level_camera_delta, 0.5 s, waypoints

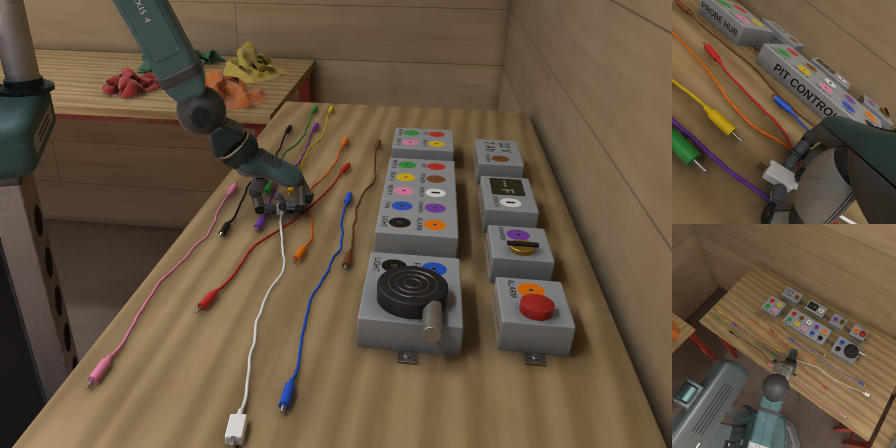R -93 485 964, 0 99 14, 100 0 -1, 9, tips 17 30 106, 18 64 107, 6 44 74. Base. Camera 481, 0 46 89, 100 0 0

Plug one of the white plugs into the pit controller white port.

R500501500500500500491t501506498i501493498m500500496 B500500500
